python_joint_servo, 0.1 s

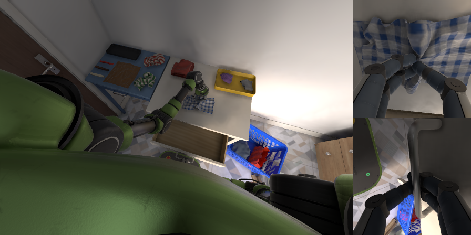R joints -93 -26 102 2 -76 92, 156 -27 679, 62 0 -79, 79 1 62, 0, tips 0 2 142, 12 2 146, -12 3 145. L joints -16 25 72 37 -84 109, 602 6 824, 0 2 -100, 4 -100 -2, 0, tips 0 9 145, 12 -3 146, -12 0 147. Torso joints 629. Base. Camera 90 18 1610, 37 12 -92, 31 -95 0
right.servo_j([-1.618, -0.450, 1.781, 0.030, -1.332, 1.605])
right.gripper.move(0.000)
right.move_thumb(0.000, 0.002, 0.142)
right.move_index(0.012, 0.002, 0.146)
right.move_middle(-0.012, 0.003, 0.145)
left.servo_j([-0.280, 0.437, 1.253, 0.640, -1.464, 1.897])
left.gripper.move(0.000)
left.move_thumb(0.000, 0.009, 0.145)
left.move_index(0.012, -0.003, 0.146)
left.move_middle(-0.012, 0.000, 0.147)
torso.move(0.629)
base.move(0.000, 0.000, 0.000)

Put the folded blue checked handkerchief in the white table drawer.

right.servo_j([-1.638, -0.451, 1.784, 0.030, -1.333, 1.626])
right.move_thumb(0.000, 0.023, 0.126)
right.move_index(0.012, -0.020, 0.133)
right.move_middle(-0.012, -0.018, 0.133)
left.servo_j([-0.281, 0.436, 1.299, 0.637, -1.502, 1.924])
left.gripper.move(0.001)
left.move_thumb(0.000, -0.021, 0.126)
left.move_index(0.012, 0.019, 0.133)
left.move_middle(-0.012, 0.024, 0.132)
